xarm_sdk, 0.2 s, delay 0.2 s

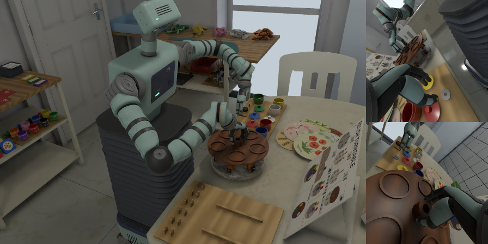R 464 -17 869, 3 0 -100, 53 85 1, 30, tips 13 18 104, 21 61 105, 5 60 105. L 370 264 836, 0 0 -100, -25 97 0, 32, tips 12 -17 104, 20 -61 105, 5 -61 105. Base. Camera 819 -1021 1637, -44 72 -53, 87 48 -7
right.set_servo_cartesian([463.7, -16.8, 868.9, 179.2, 1.3, 147.7])
right.set_gripper_position(312)
right.move_thumb(13.0, 17.9, 104.3)
right.move_index(21.1, 60.6, 105.5)
right.move_middle(4.9, 59.6, 105.2)
left.set_servo_cartesian([370.5, 264.4, 836.2, -179.9, 0.1, -165.4])
left.set_gripper_position(336)
left.move_thumb(12.3, -17.0, 104.5)
left.move_index(20.1, -61.4, 104.8)
left.move_middle(5.0, -61.5, 105.1)
base.move(0.0, 0.0, 0.0)

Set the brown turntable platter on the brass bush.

right.set_servo_cartesian([463.8, -17.4, 863.2, 179.3, 1.3, 148.5])
right.set_gripper_position(154)
right.move_thumb(17.0, 47.9, 93.3)
right.move_index(17.1, 41.5, 99.5)
right.move_middle(4.9, 46.6, 100.2)
left.set_servo_cartesian([370.6, 264.4, 836.1, -180.0, 0.1, -165.4])
left.move_thumb(12.3, -17.1, 104.5)
left.move_index(20.1, -61.5, 104.8)
left.move_middle(4.9, -61.0, 105.1)
base.move(-0.1, 0.1, 0.0)
